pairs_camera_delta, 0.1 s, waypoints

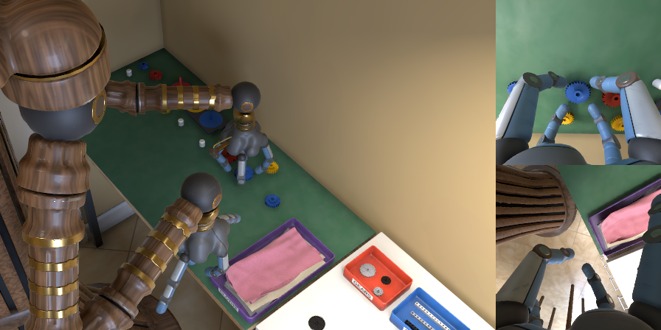R -110 231 1552, -6 63 78, 83 46 -31, 28, tips 0 -24 179, 146 0 157, 0 24 179, -146 0 158. L -14 8 1966, -3 66 75, -100 -8 3, 68, tips 0 44 179, 44 0 178, 0 -43 178, -43 0 178. Base. Camera 2297, 3 -66 -75

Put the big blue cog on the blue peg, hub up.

R: position x=+0 y=+0 z=+0 rotation rx=+0.4 ry=+0.2 rz=+0.5 thumb thumb_x=+0 thumb_y=+1 thumb_z=+0 index index_x=+0 index_y=+0 index_z=+0 middle middle_x=+0 middle_y=-1 middle_z=+0 ring ring_x=+0 ring_y=+0 ring_z=+0 | L: position x=+1 y=+5 z=+6 rotation rx=+0.4 ry=+0.1 rz=-0.1 grip=+1 thumb thumb_x=+0 thumb_y=+1 thumb_z=+0 index index_x=+1 index_y=+0 index_z=+0 middle middle_x=+0 middle_y=-1 middle_z=+0 ring ring_x=-1 ring_y=+0 ring_z=+0 | base forward=+0 left=+0 turn_left=+0.0
